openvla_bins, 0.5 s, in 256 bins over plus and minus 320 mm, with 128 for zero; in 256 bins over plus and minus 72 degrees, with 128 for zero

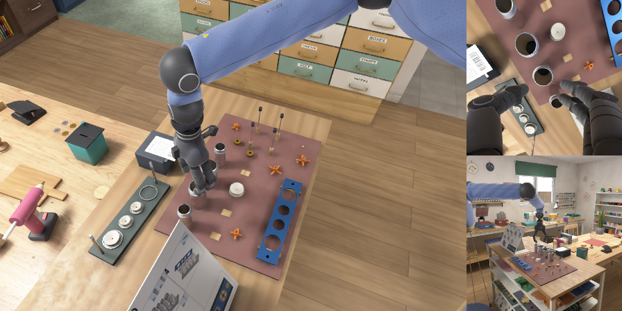R -112 61 903, -3 63 78, 61 63 -49, 58, tips 0 -41 177, 15 40 178, -15 40 178. Base. Camera 909, 2 -63 -77

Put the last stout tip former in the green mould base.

168 123 154 128 140 142 98 128 128 128 128 128 128 128 128 128 128 128 128
